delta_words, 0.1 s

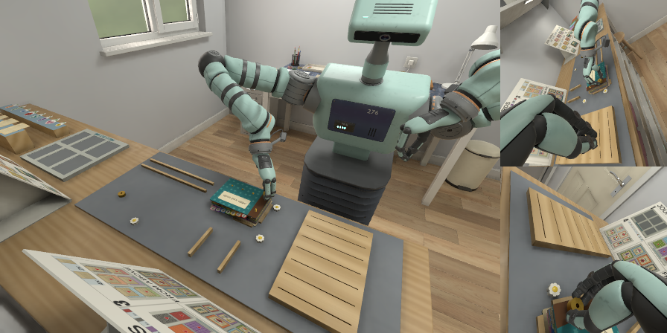R 55 466 519, 0 100 0, 17 0 -99, 14, tips 13 25 104, 20 50 105, 6 52 105. L 355 293 460, 0 100 0, 100 0 7, 0, tips 12 -34 104, 18 -42 105, 4 -41 105. Base. Camera 1345, 1 58 81, 100 -2 0

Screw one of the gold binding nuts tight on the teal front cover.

R down 2 close 13t501510497i499494498m500495498 L left 2 down 2 near 1 cw 1t501496499i500503499m500501500
